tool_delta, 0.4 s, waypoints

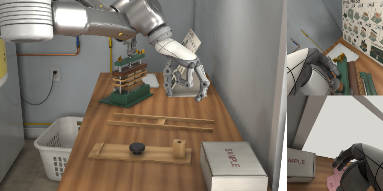R 106 338 1070, 0 100 0, 87 0 -50, 66, tips 12 10 134, 26 92 136, 7 92 135, -11 44 71. L -59 407 1924, 2 100 -1, -13 -1 -99, 39, tips 14 -23 134, 25 -79 135, 6 -78 135, -11 -43 71. Base. Camera 639, 0 31 95, 100 0 0

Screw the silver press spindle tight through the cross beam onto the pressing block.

R499499499500500500501t500500500m500500500r500500500 L499501499501498485500t500499500i500500500m500499500 B500500500
